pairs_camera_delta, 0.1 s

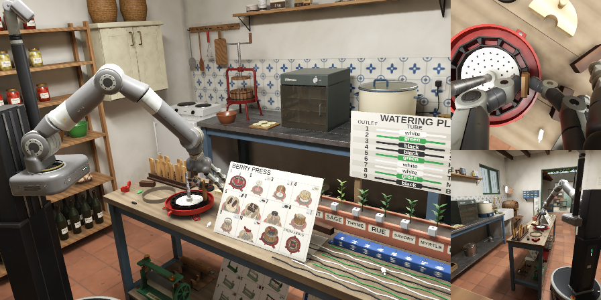R -99 161 1767, 15 76 63, 98 -1 -21, 6, tips 0 -17 175, 30 100 175, 0 13 177, -30 97 175. Base. Camera 799, -8 -95 -30

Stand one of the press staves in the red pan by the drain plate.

position x=+0 y=+0 z=+0 rotation rx=+0.2 ry=-0.1 rz=+0.2 grip=+3 thumb thumb_x=+0 thumb_y=-2 thumb_z=+0 index index_x=+0 index_y=+0 index_z=+0 middle middle_x=+0 middle_y=+2 middle_z=+0 ring ring_x=+0 ring_y=+2 ring_z=+0 | base forward=+0 left=+0 turn_left=+0.0
